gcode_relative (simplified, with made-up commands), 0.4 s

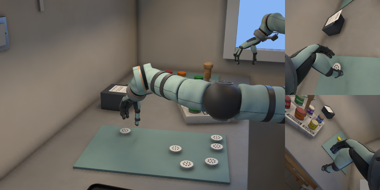R 631 -239 147, 0 0 -100, 80 61 0, 54, tips 13 6 105, 20 72 105, 5 73 105. L 682 416 58, 1 -1 -100, -99 14 -1, 54, tips 13 -6 104, 20 -73 105, 6 -73 106. Base. Camera -95 1113 530, 67 -65 -35, -70 -72 -1

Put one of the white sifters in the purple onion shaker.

T1 G91 G1 X0.0 Y0.0 Z0.0 A0.0 B0.0 C0.0 S54.7
T2 G91 G1 X6.0 Y17.7 Z-8.4 A-0.1 B0.0 C0.4 S54.3
